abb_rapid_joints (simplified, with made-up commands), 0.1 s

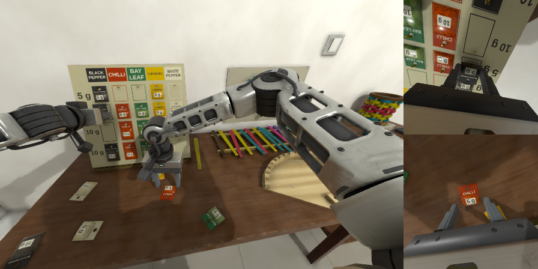R joints 104 19 -115 93 -77 69 -86, 446 -54 36, 0 0 -100, 41 91 0, 58. L joints 96 37 -95 91 -147 42 -111, 675 116 223, 91 -24 -34, 25 97 0, 45. Torso joints 325. Base. Camera 122 -37 420, 77 -35 -53, -41 -91 0
T_ROB_R: MoveAbsJ [104.3,18.8,-115.1,93.3,-76.7,69.3,-86.4], v10, fine, tool0;
T_ROB_R: g_MoveTo 58.3;
T_ROB_L: MoveAbsJ [95.8,36.9,-95.2,90.6,-146.8,41.9,-110.7], v10, fine, tool0;
T_ROB_L: g_MoveTo 44.6;
Set_torso [324.9];
Set_base [0.0,0.0,0.0];

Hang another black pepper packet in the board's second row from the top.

T_ROB_R: MoveAbsJ [102.6,18.4,-116.0,92.9,-78.3,67.8,-86.0], v150, fine, tool0;
T_ROB_L: MoveAbsJ [95.1,35.0,-95.4,86.9,-146.7,40.2,-111.4], v150, fine, tool0;
T_ROB_L: g_MoveTo 40.7;
